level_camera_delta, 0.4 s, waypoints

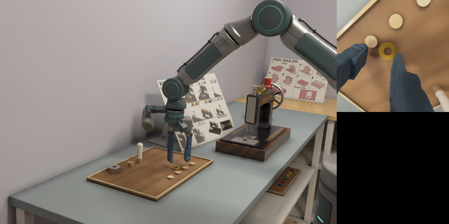R 39 479 1343, 1 100 0, -100 1 -10, 40. Base. Camera 521, 1 23 97, 100 -5 0

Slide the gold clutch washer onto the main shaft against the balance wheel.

R503496495498452505500 B500500500
